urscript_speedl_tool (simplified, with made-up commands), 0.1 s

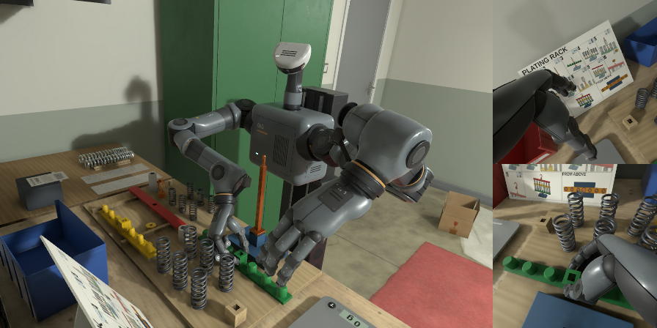R 13 541 694, 58 77 -27, -69 29 -67, 25, tips 17 25 124, 25 63 125, 6 69 125, -13 40 65. L 98 313 425, -16 97 21, 80 0 60, 96, tips 17 13 122, 29 -106 123, 6 -107 125, -18 -107 121. Camera 1486, 2 38 93, 100 -6 0

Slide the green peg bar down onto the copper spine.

right: speedl(in_tool([0.003, 0.001, -0.006, 0.00, 0.00, 0.00]), a=5)
right: rq_move(231)
right: set_thumb([0.004, 0.020, -0.011])
right: set_index([0.000, -0.022, -0.008])
right: set_middle([0.000, -0.021, -0.012])
right: set_ring([0.000, 0.000, -0.013])
left: speedl(in_tool([0.000, 0.000, 0.000, 0.00, 0.00, 0.00]), a=5)
left: rq_move(0)
left: set_thumb([0.000, 0.000, 0.000])
left: set_index([0.000, 0.000, 0.000])
left: set_middle([0.000, 0.000, 0.000])
left: set_ring([0.000, 0.000, 0.000])
